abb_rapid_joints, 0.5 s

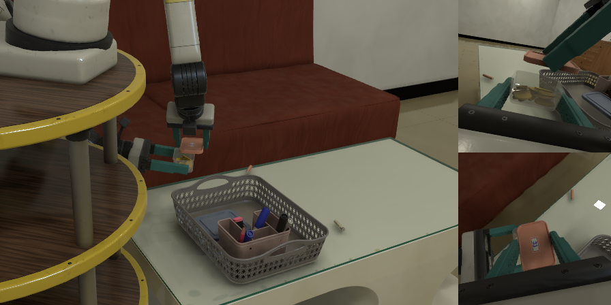R joints -2 79 -27 120 154 59 12, 538 -229 162, 56 12 -82, 21 -98 0, 59. L joints 15 118 23 62 77 53 0, 548 -207 99, 25 -96 -14, -97 -25 0, 80. Camera -765 -607 741, 89 19 -41, 23 -97 5
T_ROB_R: MoveAbsJ [-1.9,79.3,-26.6,120.5,153.5,58.9,11.9], vmax, fine, tool0;
T_ROB_R: g_MoveTo 59.3;
T_ROB_L: MoveAbsJ [15.3,117.9,23.5,61.9,77.2,52.6,0.1], vmax, fine, tool0;
T_ROB_L: g_MoveTo 79.6;

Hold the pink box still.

T_ROB_R: MoveAbsJ [10.6,82.4,-28.7,119.2,155.1,63.1,15.1], vmax, fine, tool0;
T_ROB_R: g_MoveTo 44.0;
T_ROB_L: g_MoveTo 62.4;
